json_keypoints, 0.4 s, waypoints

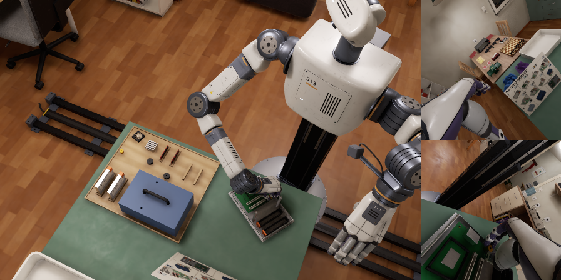R 300 6 35, 2 31 -95, -94 34 9, 7, tips 12 35 124, 24 55 125, 7 59 125, -10 40 59, -21 39 54. L 522 259 603, 0 0 -100, -100 0 0, 96, tips 15 12 123, 21 -106 124, 4 -106 125, -13 -107 122, -28 -104 102. Base. Camera 954 171 1487, -42 -30 -86, -62 79 3
{"right": {"points": [296.9, -31.9, 148.6, 312.2, 1.3, 33.6, 287.4, 10.3, 35.9], "thumb": [11.7, 35.2, 123.8], "index": [24.0, 54.9, 125.2], "middle": [6.6, 58.6, 124.7], "ring": [-9.7, 40.0, 58.9], "little": [-21.0, 38.8, 53.5]}, "left": {"points": [521.9, 259.2, 722.6, 463.9, 259.1, 602.6, 579.9, 259.2, 602.6], "thumb": [15.1, 12.0, 123.1], "index": [21.1, -105.7, 124.2], "middle": [4.0, -106.2, 125.3], "ring": [-12.5, -106.9, 121.5], "little": [-28.1, -104.4, 102.2]}, "base": [0.0, 0.0, 0.000]}

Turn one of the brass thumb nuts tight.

{"right": {"points": [313.0, -28.4, 149.1, 318.0, 9.1, 33.8, 281.2, 5.1, 36.9], "thumb": [12.5, 29.2, 124.0], "index": [24.1, 60.4, 125.2], "middle": [6.6, 62.5, 124.8], "ring": [-9.8, 39.9, 60.8], "little": [-20.3, 38.8, 54.5]}, "left": {"points": [522.1, 259.1, 722.6, 464.1, 259.1, 602.6, 580.1, 259.1, 602.6]}, "base": [-0.1, 0.0, 0.000]}
